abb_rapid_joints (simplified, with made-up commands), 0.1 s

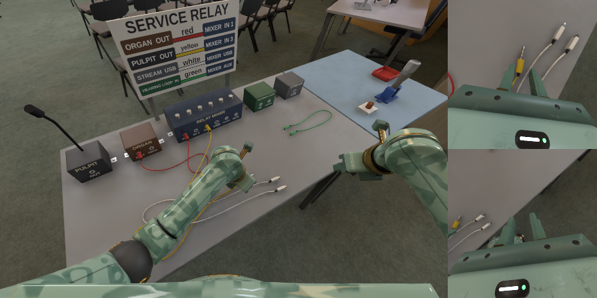R joints 5 45 -3 124 72 -109 59, 418 -356 145, 42 -1 -91, 1 -100 2, 31. L joints 23 -6 -42 87 39 -96 24, 433 -69 38, 28 -31 -91, -75 -67 -1, 30. Torso joints 408. Base. Head 0 52. Camera 118 0 618, 61 0 -79, 0 -100 0
T_ROB_R: MoveAbsJ [4.5,44.5,-3.3,123.8,72.4,-109.2,59.2], v10, fine, tool0;
T_ROB_R: g_MoveTo 30.5;
T_ROB_L: MoveAbsJ [22.6,-6.2,-41.6,86.7,38.7,-96.0,24.2], v10, fine, tool0;
T_ROB_L: g_MoveTo 30.0;
Set_torso [408.3];
Set_base [0.0,0.0,0.0];
Set_head [0.0,52.1];

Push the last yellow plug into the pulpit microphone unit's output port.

T_ROB_L: MoveAbsJ [22.4,-6.0,-41.7,86.3,38.5,-95.1,23.8], v40, fine, tool0;
